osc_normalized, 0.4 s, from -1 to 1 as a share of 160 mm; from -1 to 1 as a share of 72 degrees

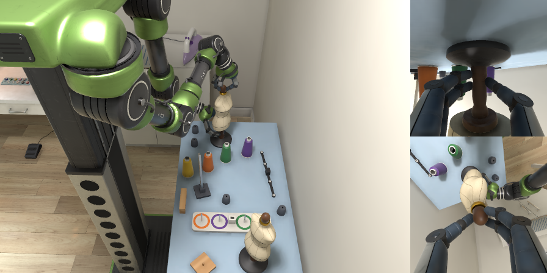R 331 375 1117, -5 27 -96, -97 23 11, 16, tips 0 -16 145, 12 18 146, -12 17 146. L 324 380 831, 59 -67 -45, 78 62 11, 19, tips 0 19 145, 12 -19 145, -12 -15 146. Base. Camera 281 -705 1977, -2 68 -74, 100 3 0

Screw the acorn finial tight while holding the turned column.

[-0.004, -0.007, 0.004, -0.003, -0.003, -0.258, 0.99, 0.000, -0.048, 0.018, 0.000, 0.040, 0.015, 0.000, 0.038, 0.015, 0.000, 0.000, 0.000, 0.000, 0.000, 0.000, 0.94, 0.000, 0.000, 0.000, 0.000, 0.000, 0.000, 0.000, 0.000, 0.000, 0.000, 0.000, 0.000]
